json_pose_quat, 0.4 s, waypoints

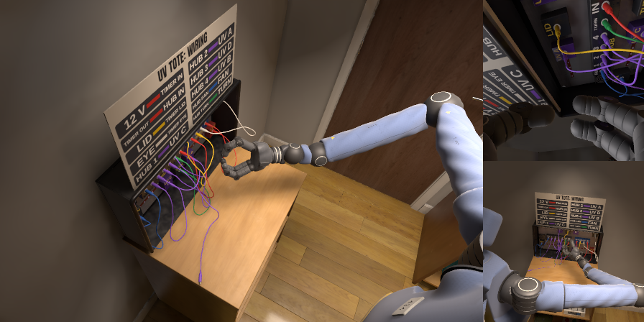R 794 -94 291, 49 86 10, -20 23 -95, 19, tips 0 -22 159, 15 20 160, -15 20 160. Base. Camera 311 341 1132, 41 -45 -79, -68 -73 7
{"arm": {"position": [0.794, -0.094, 0.291], "rotation": [0.737, -0.616, 0.264, -0.085], "gripper": 0.019, "thumb": [0.000, -0.022, 0.159], "index": [0.015, 0.020, 0.160], "middle": [-0.015, 0.020, 0.160]}, "base": [0.000, 0.000, 0.000]}

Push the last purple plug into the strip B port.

{"arm": {"position": [0.752, -0.072, 0.269], "rotation": [0.637, -0.625, 0.417, 0.172], "thumb": [0.000, -0.021, 0.158]}, "base": [0.000, 0.000, -0.001]}
